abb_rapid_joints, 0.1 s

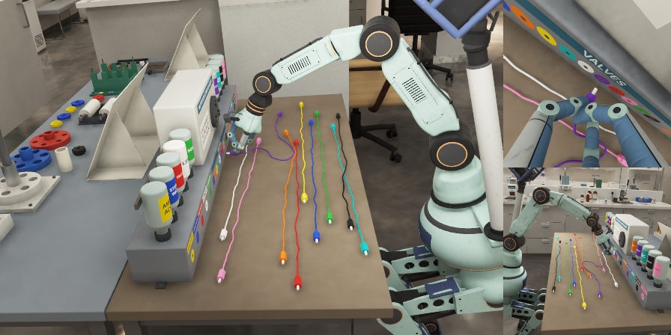R joints 12 14 90 15 34 60, 629 -101 61, 48 0 -88, 13 -99 7, 6, tips 0 -6 144, -11 -6 126, -5 14 148. Torso joints 12. Base. Camera 403 1345 767, 11 -88 -47, -99 -8 -9
MoveAbsJ [12.3,13.8,90.4,14.7,34.3,60.3], vmax, fine, tool0;
g_MoveTo 5.9;
Set_thumb [0.0,-5.5,144.3];
Set_index [-11.0,-6.2,126.2];
Set_middle [-4.5,13.9,147.9];
Set_torso [11.9];
Set_base [0.0,0.0,0.0];

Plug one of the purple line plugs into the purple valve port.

MoveAbsJ [12.1,14.5,89.6,14.3,34.3,61.4], vmax, fine, tool0;
g_MoveTo 0.0;
Set_thumb [0.0,7.1,135.8];
Set_index [-10.3,-6.2,126.9];
Set_middle [3.1,-2.1,141.2];
Set_base [0.0,-0.3,0.0];
